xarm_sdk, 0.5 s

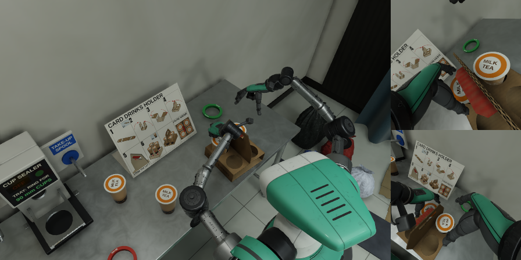R 537 -299 296, -6 32 -95, 99 16 0, 96, tips 15 -13 123, 24 104 125, 6 106 126, -10 40 66, -22 39 60. L 571 -172 148, 1 -8 -100, -97 24 -3, 96, tips 15 11 123, 24 -107 124, 7 -104 126, -10 -40 61, -22 -40 55. Base. Camera 11 515 1233, 47 -44 -76, -68 -74 1
right.set_servo_cartesian([537.4, -298.7, 296.3, -179.8, -18.8, 99.3])
right.set_gripper_position(850)
right.move_thumb(15.3, -12.7, 122.6)
right.move_index(23.5, 104.3, 124.8)
right.move_middle(6.0, 106.3, 125.5)
right.move_ring(-10.0, 40.2, 65.9)
right.move_little(-21.5, 39.1, 59.8)
left.set_servo_cartesian([570.7, -171.7, 148.2, -178.1, -4.2, -103.9])
left.set_gripper_position(850)
left.move_thumb(15.4, 11.4, 123.0)
left.move_index(23.9, -106.8, 123.9)
left.move_middle(6.8, -104.0, 125.8)
left.move_ring(-10.0, -40.3, 61.1)
left.move_little(-21.6, -40.0, 55.3)
base.move(0.0, 0.0, 0.0)

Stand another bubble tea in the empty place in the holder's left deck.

right.set_servo_cartesian([537.4, -298.5, 296.5, -179.8, -18.8, 99.3])
right.move_thumb(15.3, -12.6, 122.6)
right.move_index(23.6, 105.9, 123.9)
right.move_middle(6.0, 106.7, 124.8)
right.move_ring(-10.1, 40.3, 65.8)
right.move_little(-21.0, 39.0, 59.0)
left.set_servo_cartesian([570.8, -168.5, 160.4, -178.1, -4.2, -103.9])
left.move_thumb(15.3, 11.2, 123.6)
left.move_index(23.8, -104.3, 124.4)
left.move_middle(6.7, -104.3, 126.1)
left.move_ring(-10.0, -40.4, 65.3)
left.move_little(-21.6, -39.8, 58.1)
base.move(0.0, -0.2, 0.0)
